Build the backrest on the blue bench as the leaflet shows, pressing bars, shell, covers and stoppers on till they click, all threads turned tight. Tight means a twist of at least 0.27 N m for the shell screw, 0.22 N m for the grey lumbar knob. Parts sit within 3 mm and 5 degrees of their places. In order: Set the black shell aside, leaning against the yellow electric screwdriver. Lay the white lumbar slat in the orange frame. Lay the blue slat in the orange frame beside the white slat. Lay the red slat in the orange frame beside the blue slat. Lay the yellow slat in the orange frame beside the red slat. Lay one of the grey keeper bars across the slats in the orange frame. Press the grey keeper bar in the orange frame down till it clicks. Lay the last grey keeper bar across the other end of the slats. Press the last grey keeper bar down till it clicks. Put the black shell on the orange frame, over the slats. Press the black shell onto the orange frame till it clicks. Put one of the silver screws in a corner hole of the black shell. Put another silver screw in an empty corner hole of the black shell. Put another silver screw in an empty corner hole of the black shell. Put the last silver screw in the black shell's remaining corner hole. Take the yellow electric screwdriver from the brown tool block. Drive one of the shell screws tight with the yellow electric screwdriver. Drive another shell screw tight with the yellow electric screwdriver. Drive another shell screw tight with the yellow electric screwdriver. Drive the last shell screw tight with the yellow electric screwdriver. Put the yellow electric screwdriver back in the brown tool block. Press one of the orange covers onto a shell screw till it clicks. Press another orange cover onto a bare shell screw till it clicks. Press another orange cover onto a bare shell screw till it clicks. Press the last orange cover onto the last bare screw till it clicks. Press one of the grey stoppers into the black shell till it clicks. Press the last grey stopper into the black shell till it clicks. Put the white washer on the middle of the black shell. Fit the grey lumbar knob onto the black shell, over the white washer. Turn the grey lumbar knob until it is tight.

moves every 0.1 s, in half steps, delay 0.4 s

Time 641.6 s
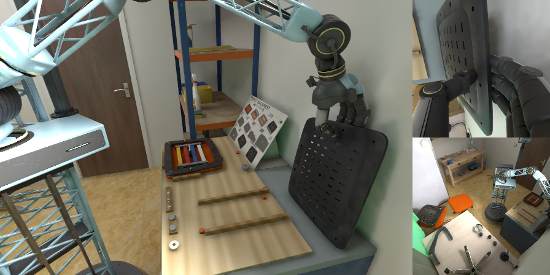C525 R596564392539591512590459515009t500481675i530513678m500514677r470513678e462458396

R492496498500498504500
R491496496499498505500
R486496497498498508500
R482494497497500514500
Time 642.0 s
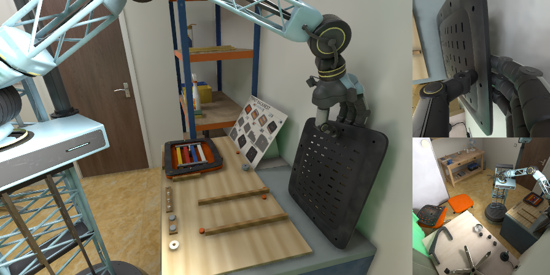C525 R596564392539591512590460515008t500482675i530513678m500513677r470513678e462458396

R476494495496500516500
R473494493495498519500
R472494491496498521500i500485493m500488495e509518507
R474496492496498521500
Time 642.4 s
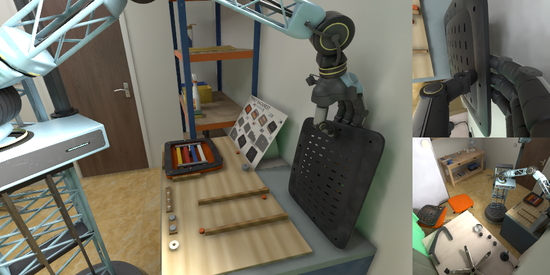C525 R594563392533594512592466517007t500482675i530512677m500512676r470512677e462458396

R479498496497498518500
R481498495497498514500t500530484i500487494m500490496r500486494
R488498495498500508500
hold
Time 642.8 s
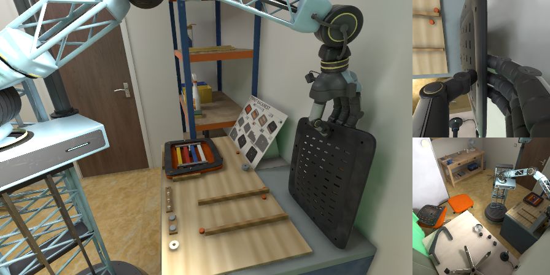C525 R589563390521597509596477518005t500482675i530510677m500511676r470510676e464461397

R498498501
hold
hold
hold
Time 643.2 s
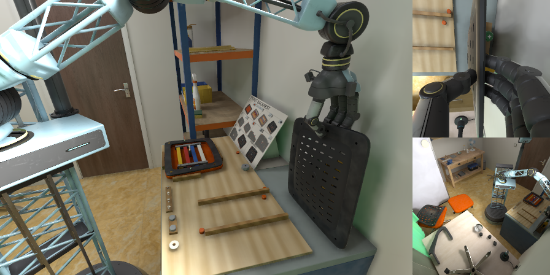C525 R585562390512599508597487519004t500482675i530509676m500510675r470510676e465464397

Re502496480
Re502492468
Re502490464
Ri500488496m500491498r500487495e504492467
Re504494467
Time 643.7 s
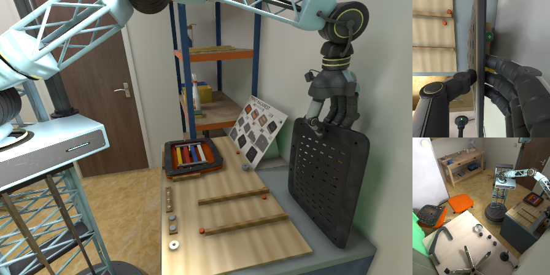C525 R585562390512599507597487519004t500482675i530509676m500510675r470510676e465464397

R499498498e504496467
Re503496466
Re502496468
R492470498500502500500
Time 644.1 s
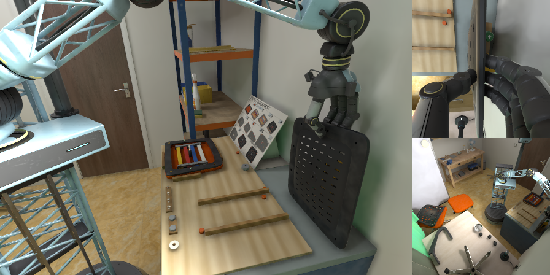C525 R585562390512599507597487519004t500482675i530509676m500510675r470510676e465462391

R482432497501504497500
R463412504501512497500
R437420512501522497500
R421446524500528500500t500530483i500486494m500489495r500485494
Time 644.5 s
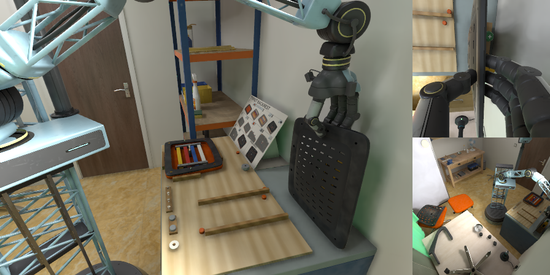C525 R585562390512599507597487519004t500483675i530510676m500510676r470510676e466461384

R411464530501532502500
R406476533499532503500
R405480531499534503500
R404480534498534501500
